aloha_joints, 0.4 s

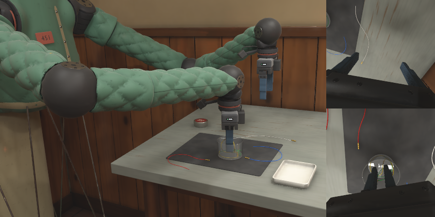R joints 76 25 -92 94 -103 83 -128, 782 9 32, 0 0 -100, -29 96 0, 18. L joints 51 33 -37 94 55 -116 37, 843 264 146, 0 0 -100, 0 100 0, 110. Torso joints 685. Camera 1086 -1061 487, -42 86 -28, 90 42 -6
[0.885, 0.573, -0.654, 1.640, 0.968, -2.022, 0.653, 1.00, 1.334, 0.445, -1.600, 1.633, -1.799, 1.448, -2.235, 0.16, 0.685]

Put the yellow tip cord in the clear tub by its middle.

[0.885, 0.573, -0.653, 1.641, 0.968, -2.022, 0.653, 1.00, 1.387, 0.449, -1.568, 1.652, -1.749, 1.502, -2.231, 0.16, 0.685]
